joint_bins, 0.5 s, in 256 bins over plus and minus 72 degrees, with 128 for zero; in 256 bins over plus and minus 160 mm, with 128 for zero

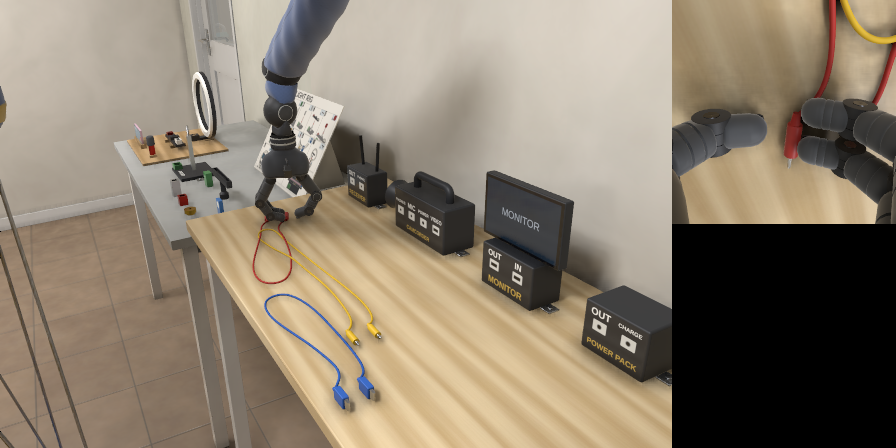R joints 80 37 -116 91 -58 -9 19, 740 -247 7, 0 0 -100, -58 82 0, 22, tips 0 -24 158, 15 21 159, -15 21 159. Torso joints 889. Base. Camera -352 -1015 558, 79 46 -40, 48 -87 -5

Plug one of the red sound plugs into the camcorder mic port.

127 128 128 126 129 128 126 39 128 128 128 128 128 128 128 128 128 128 128 128 128
